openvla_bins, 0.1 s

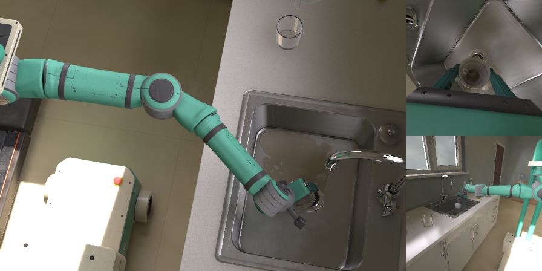R 288 180 1715, 42 8 90, -78 53 32, 87. Camera 2585, -7 -32 -94

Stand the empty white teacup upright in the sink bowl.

129 134 128 114 129 125 154
